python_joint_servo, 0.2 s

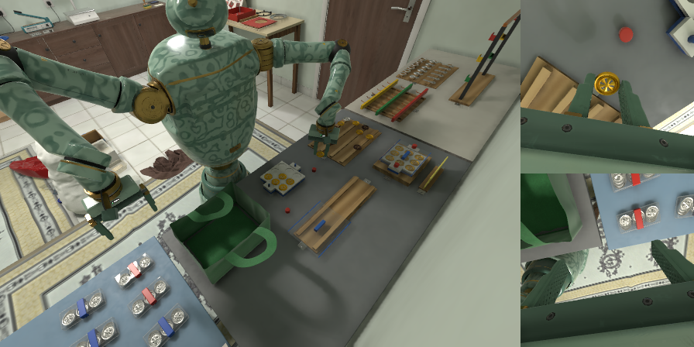R joints 22 132 -30 127 138 -67 30, 310 -456 215, 0 0 -100, 0 -100 0, 110. L joints 97 57 -109 121 103 -87 29, 409 250 51, 0 0 -100, -89 -46 0, 33. Torso joints 292. Base. Camera 811 -423 741, -53 44 -73, 68 73 -6
right.servo_j([0.376, 2.310, -0.531, 2.218, 2.407, -1.170, 0.529])
right.gripper.move(0.110)
left.servo_j([1.687, 0.994, -1.896, 2.110, 1.795, -1.515, 0.507])
left.gripper.move(0.033)
torso.move(0.292)
base.move(0.000, 0.000, 0.000)

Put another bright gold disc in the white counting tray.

right.servo_j([0.376, 2.309, -0.532, 2.218, 2.407, -1.170, 0.528])
left.servo_j([1.678, 0.856, -1.897, 2.158, 1.780, -1.529, 0.626])
left.gripper.move(0.029)
